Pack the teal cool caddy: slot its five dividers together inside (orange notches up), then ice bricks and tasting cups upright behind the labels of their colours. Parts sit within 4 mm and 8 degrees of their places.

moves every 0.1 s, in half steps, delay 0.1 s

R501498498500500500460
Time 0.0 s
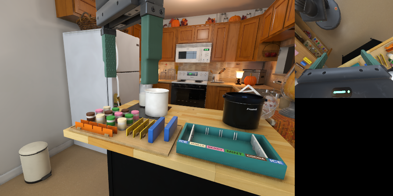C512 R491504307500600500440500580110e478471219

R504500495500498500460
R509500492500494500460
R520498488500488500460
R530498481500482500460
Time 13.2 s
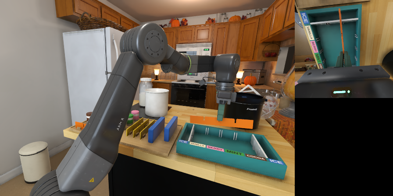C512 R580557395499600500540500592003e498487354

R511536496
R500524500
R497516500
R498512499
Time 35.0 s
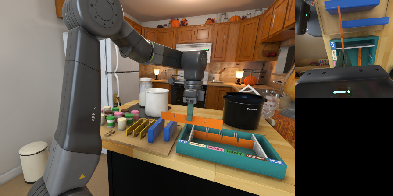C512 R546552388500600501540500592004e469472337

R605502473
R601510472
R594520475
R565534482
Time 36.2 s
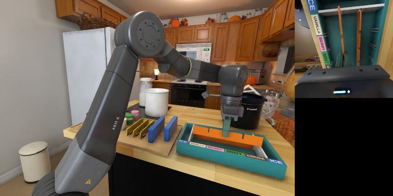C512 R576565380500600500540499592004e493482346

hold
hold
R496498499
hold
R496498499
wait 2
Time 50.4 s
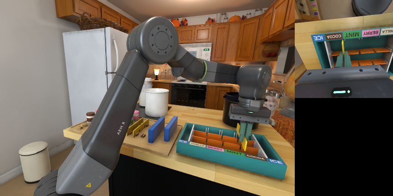C512 R588565370501600500409500541003e501485344

R494504501
R497506500
R497508500
R497510500
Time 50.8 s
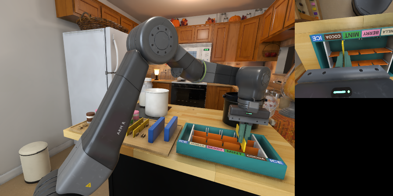C512 R587566370501600500409500541003e501485344

R498510499
R498510499
R498506499
hold
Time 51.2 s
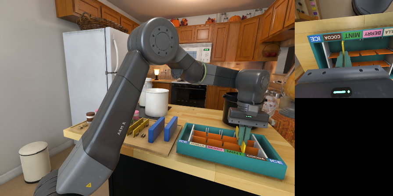C512 R587569370501600500409500541003e501486344

hold
R497500500
R497504500
R498508499
R498510499
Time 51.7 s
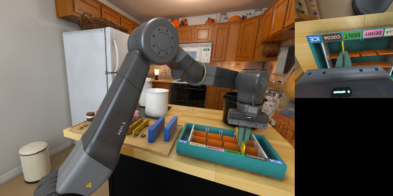C512 R587570370501600500409500540003e501486344

R498510499
R497508500
R497508500
R498510499
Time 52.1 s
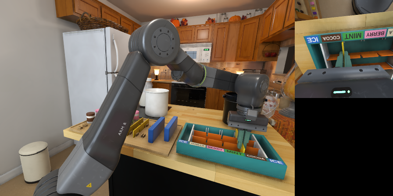C512 R587572370501600500409500541003e502486345

R498510499
R498510499
R499508502
R497508500
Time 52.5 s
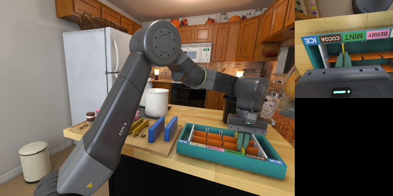C512 R587575370501600500409500540003e502487345

R497508500
R498506499
hold
hold
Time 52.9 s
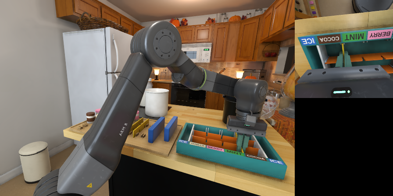C512 R587576370500600500409500540003e503487345

hold
R498498499500500500519
hold
hold
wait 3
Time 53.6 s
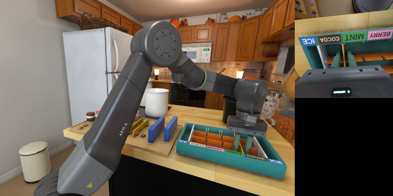C512 R587576370500600500409500540022e503487345

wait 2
R497488500
R497474500
R498452499
R494434501
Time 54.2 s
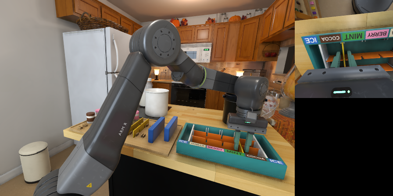C512 R587571370501600500409500540022e502486345

R474428510
R451432520
R427452529
R410476536
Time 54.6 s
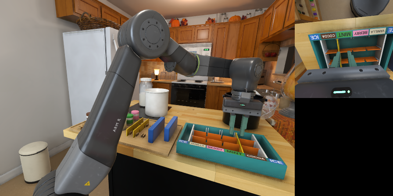C512 R580558373501600500409501541022e495482343

R404490541
R404496541
R404498541
R402496540
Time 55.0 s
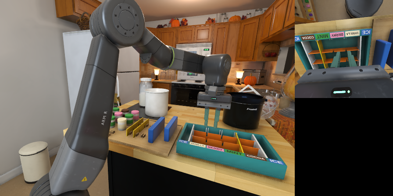C512 R559556383501600500409501541022e480476341

R404496539
R404498539
R404498541
R405496540
